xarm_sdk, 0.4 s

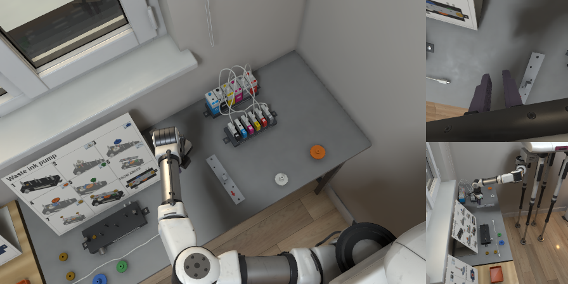R 724 233 148, 0 0 -100, 46 -89 0, 19. Base. Camera 309 246 1245, 37 -12 -92, -49 -87 -8
arm.set_servo_cartesian([724.3, 233.4, 147.7, 179.9, -0.2, 27.6])
arm.set_gripper_position(145)
base.move(0.0, 0.0, 0.0)

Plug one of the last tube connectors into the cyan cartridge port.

arm.set_servo_cartesian([680.8, 271.0, 144.7, 179.9, 9.2, 42.6])
base.move(0.0, 0.1, 0.0)
